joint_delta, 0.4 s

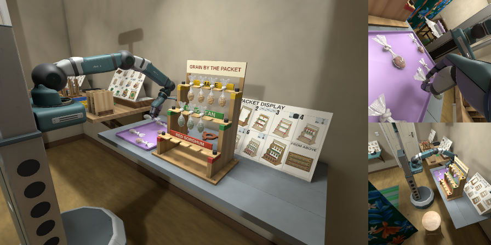R joints 7 71 51 103 165, 571 -73 91, -13 18 -98, -99 -8 12, 8, tips 15 30 124, 16 62 125, 7 44 69. Torso joints 599. Base. Camera -233 -859 446, 78 53 -33, 57 -82 4

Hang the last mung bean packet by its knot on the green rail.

R487335729264418492t501509498i501491497m500500496 B500500500
